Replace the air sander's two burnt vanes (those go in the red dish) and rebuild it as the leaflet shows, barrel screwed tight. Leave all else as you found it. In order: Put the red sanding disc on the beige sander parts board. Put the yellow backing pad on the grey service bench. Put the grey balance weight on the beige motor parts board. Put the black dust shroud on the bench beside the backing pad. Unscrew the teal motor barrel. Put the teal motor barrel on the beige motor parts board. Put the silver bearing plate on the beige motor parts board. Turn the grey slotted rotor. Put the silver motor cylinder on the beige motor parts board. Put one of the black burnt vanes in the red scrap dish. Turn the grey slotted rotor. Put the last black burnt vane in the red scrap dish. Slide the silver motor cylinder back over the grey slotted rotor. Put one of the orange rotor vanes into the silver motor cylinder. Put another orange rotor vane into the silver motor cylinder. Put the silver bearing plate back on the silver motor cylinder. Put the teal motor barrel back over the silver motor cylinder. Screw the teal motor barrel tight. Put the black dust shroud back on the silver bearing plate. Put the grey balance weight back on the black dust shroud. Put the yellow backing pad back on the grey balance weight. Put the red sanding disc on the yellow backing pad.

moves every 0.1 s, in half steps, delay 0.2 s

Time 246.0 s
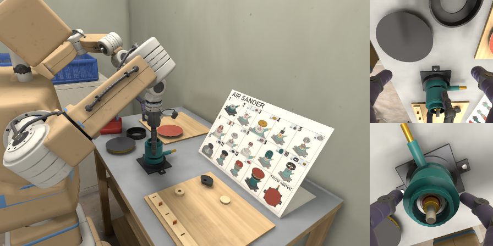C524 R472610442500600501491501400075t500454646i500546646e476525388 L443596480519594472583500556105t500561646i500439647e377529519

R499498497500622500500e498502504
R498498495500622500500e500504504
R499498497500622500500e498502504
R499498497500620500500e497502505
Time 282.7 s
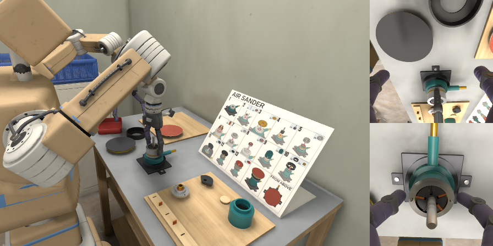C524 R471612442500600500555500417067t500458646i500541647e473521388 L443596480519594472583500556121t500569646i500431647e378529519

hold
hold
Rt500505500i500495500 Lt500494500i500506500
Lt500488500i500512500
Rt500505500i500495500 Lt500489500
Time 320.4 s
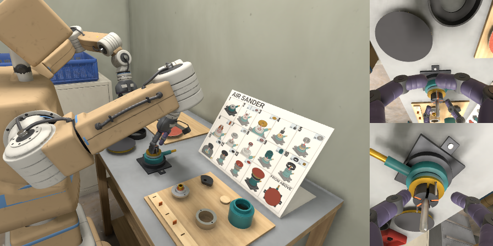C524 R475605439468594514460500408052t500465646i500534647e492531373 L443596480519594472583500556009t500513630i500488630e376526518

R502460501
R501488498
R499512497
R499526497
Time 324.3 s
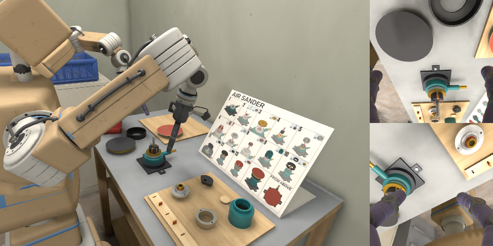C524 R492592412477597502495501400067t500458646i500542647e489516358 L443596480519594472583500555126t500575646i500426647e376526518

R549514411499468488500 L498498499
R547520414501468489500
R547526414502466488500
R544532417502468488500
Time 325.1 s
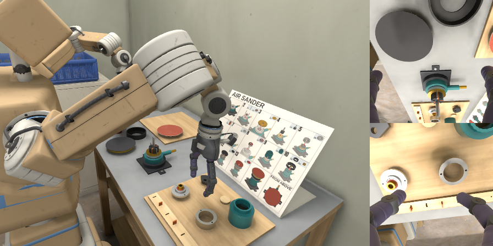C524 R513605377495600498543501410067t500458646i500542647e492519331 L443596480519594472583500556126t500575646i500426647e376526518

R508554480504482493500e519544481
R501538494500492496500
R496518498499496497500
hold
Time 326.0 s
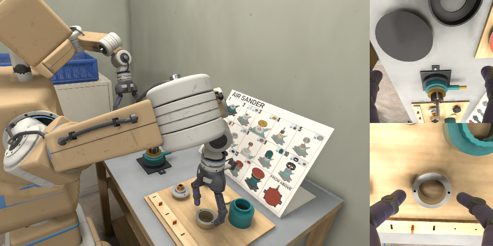C524 R516618371500600500556500417067t500458646i500542647e496529325 L443596480519594472583500555126t500575646i500426647e376526518

R500522500e512526502
R498520499e511522501
R498510499
hold
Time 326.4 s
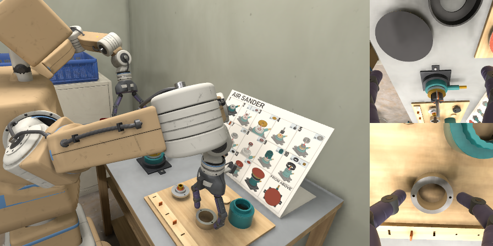C524 R517623371499600500556500417067t500458646i500542647e498533325 L443597480519594472583500556126t500575646i500426647e376526518

hold
hold
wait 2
R496496503
hold
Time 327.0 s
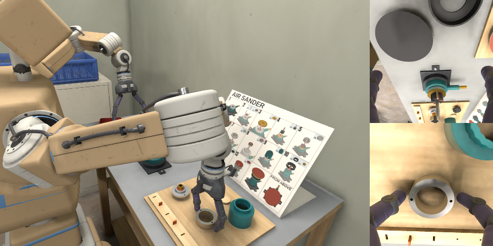C524 R517624371500600500556500417067t500458646i500542647e498533325 L443596480519594472583500556126t500575646i500426647e376526518

hold
hold
R496498498
R497500496t500505500i500495500
hold
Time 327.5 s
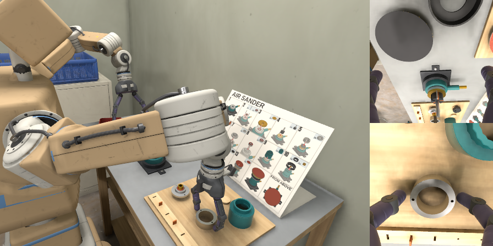C524 R516623372500600500556500417067t500458646i500542647e498533325 L443596480519594472583500556126t500575646i500426647e376526518

Rt500505500i500495500
Rt500505500i500495500
Rt500505500i500495500
Rt500505500i500495500
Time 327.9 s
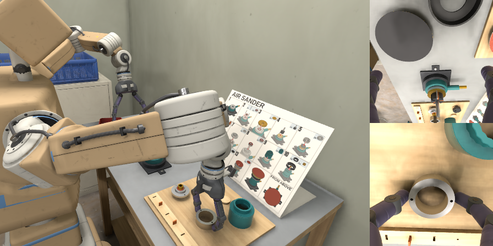C524 R516624371500600500556500417055t500464646i500536647e498533325 L443596480519594472583500556126t500575646i500426647e376526518

Rt500503499
Rt500508498i500488498
Rt500513497i500481496
Rt500514497i500479495
R497494501t500515497i500479495
R497478501
R496458503i500479495
R490434511
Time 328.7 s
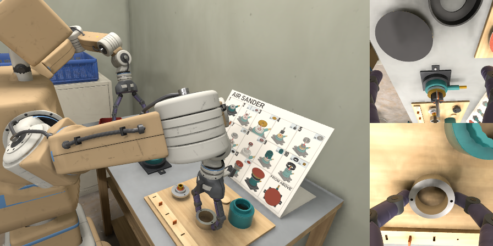C524 R516623371499600500556500417051t500466646i500534647e498533325 L443596480519594472583500556126t500575646i500426647e376526518

R483414525
R471414543
R459422560e476442551
R453436572e474444563
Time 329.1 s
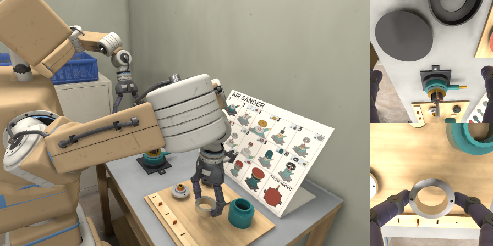C524 R514609375500600500556500417051t500466646i500534647e495525327 L443596480519594472583500555126t500575646i500426647e376526518

R450448578e480458568
R447458583e483470570
R444464586502500501500e483476575
R444472586e480482577
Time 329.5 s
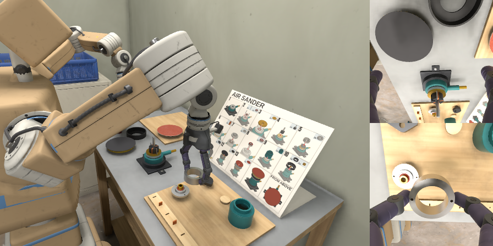C524 R504596391500600500556500417051t500466646i500534647e489515341 L443596480519594472583500556126t500575646i500426647e376526518

R443476587e467476580
R443482587e463482582
R443484587e465492583
R444490586e467502584
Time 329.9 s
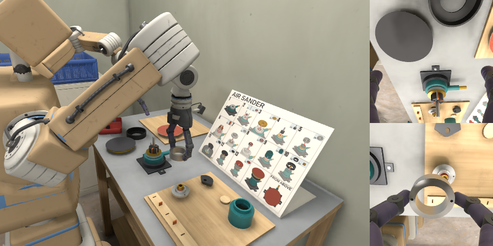C524 R492591410500600500555500417051t500466646i500534647e483510358 L443597480519594472583500555126t500575646i500426647e376526518

R443494587e462508586
R445500587e458514584
R445506584e454518584
R457514565
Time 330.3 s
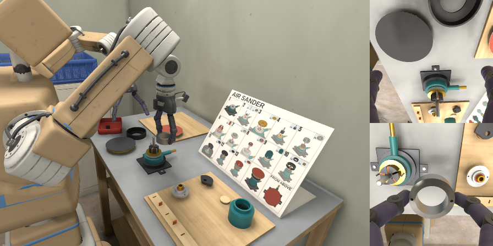C524 R480590429500600499555500417051t500466646i500534647e474511376 L443597480519594472583500556126t500575646i500426647e376526518

R470524545
R486538522
R495550504
R499548497
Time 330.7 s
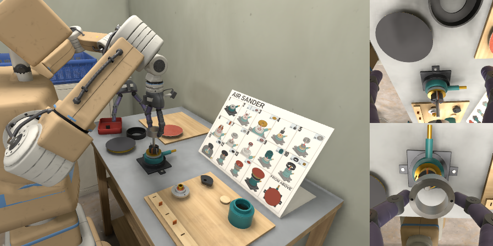C524 R471595442500600499555500417051t500466646i500534647e469516387 L442597480519594472583500555126t500575646i500426647e376526518

R500534496
R500516496
hold
hold
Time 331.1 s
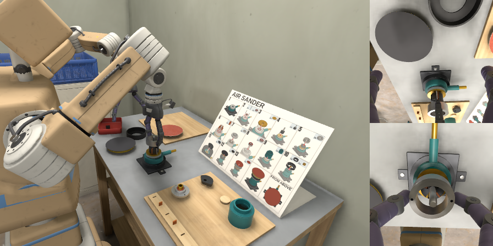C524 R471604443499600500555500417051t500466646i500534647e472520388 L443597480519594472583500556126t500575646i500426647e376526518

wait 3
R500496496
R501496494
hold
hold
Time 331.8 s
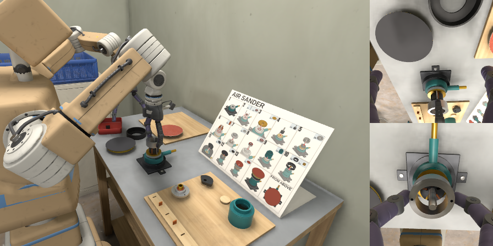C524 R472605442500600500555500417051t500466646i500534647e473520387 L443597480519594472583500556126t500575646i500426647e376526518

hold
R496498498
hold
R497502496500498500500
R499506497
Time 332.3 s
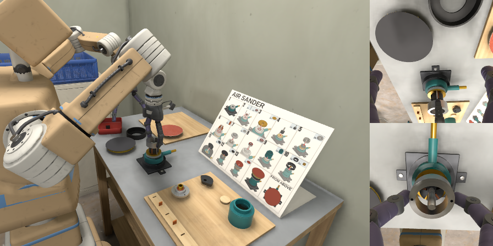C524 R471605442500600500555500417051t500466646i500534647e473520387 L443597480519594472583500556126t500575646i500426647e376526518

R499506497
hold
hold
hold
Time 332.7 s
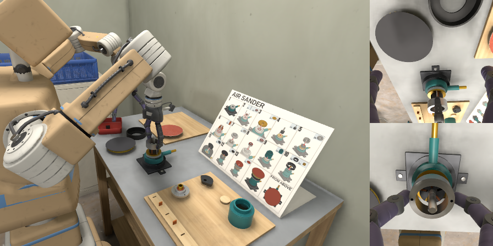C524 R471606442500600500556500417051t500466646i500534647e473521388 L443597480519594472583500556126t500575646i500426647e376526518

hold
R499498497
R499502497
R499506497
R500508496
R500508496
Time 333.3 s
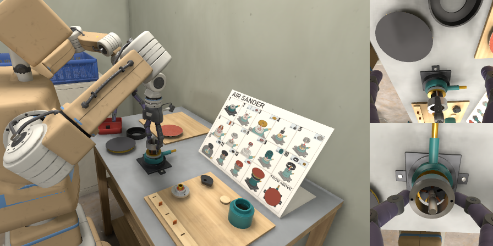C524 R471607443500600500556500417051t500466646i500534647e473521388 L443597480519594472583500556126t500575646i500426647e376526518

R497508496
R497510496
R499512497
R499510497
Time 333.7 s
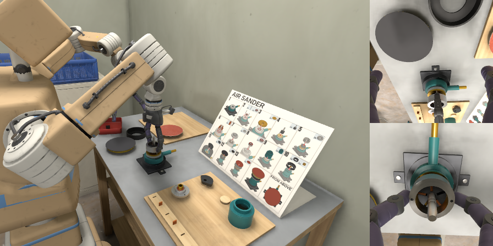C524 R471610442500600500556500417051t500466646i500534647e474523388 L443597480519594472583500556126t500575646i500426647e376526518

hold
hold
hold
R499498497t500507499i500489498
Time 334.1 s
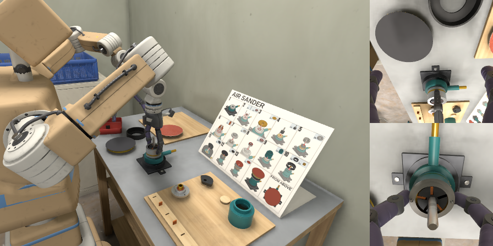C524 R471612442500600500556500417051t500466646i500534647e475524389 L443597480519594472583500556126t500575646i500426647e376526518

Rt500499500i500499500
Rt500498500i500502500
Rt500496500i500504500
Rt500492500i500508500
hold
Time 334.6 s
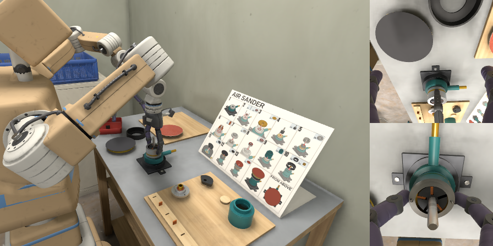C524 R471612442500600500556500417056t500464646i500537647e475524389 L443597480519594472583500556126t500575646i500426647e376526518

Ri500504500
Rt500499500
R500490496
R500476496
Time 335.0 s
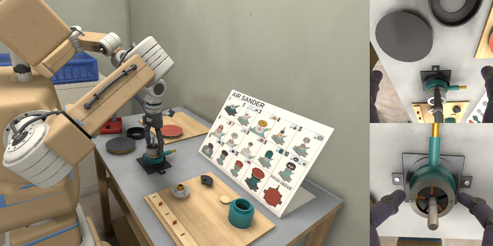C524 R471612443500600500556500417069t500457646i500543647e475524389 L443597480519594472583500556126t500575646i500426647e376526518

R499456497t500512500i500488500
R497440496
R498432495t500512500i500488500
R501436489t500513500i500488500
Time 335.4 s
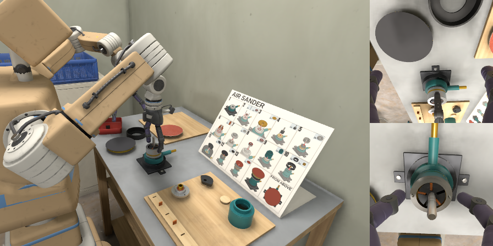C524 R471606442500600500556500417058t500463646i500538647e472519387 L443597480519594472583500555126t500575646i500426647e376526518

R505454473t500513500i500488500
R509468448t500513500i500487500
R512480430t500506500i500493500
R515488424t500504500i500494500
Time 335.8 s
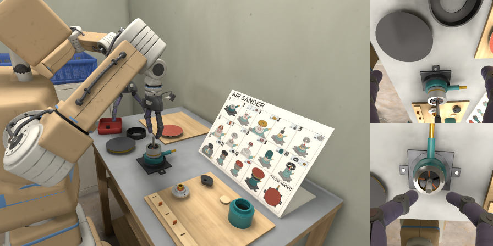C524 R472594439500600500556500417028t500479646i500524647e472513380 L442597480519594471583500555126t500575646i500426647e376526518

R514496422t500503499i500496499
R513500423t500507497i500490496
R513504423t500500499i500498500
R513508423t500498501
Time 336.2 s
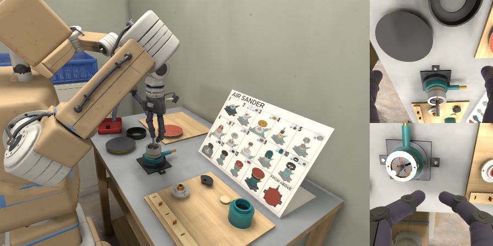C524 R475592423500600501556501417015t500485646i500516647e480511366 L443597480519594471583500556126t500575646i500426647e376526518

R514512426
R513516428
R513520428
R512524430
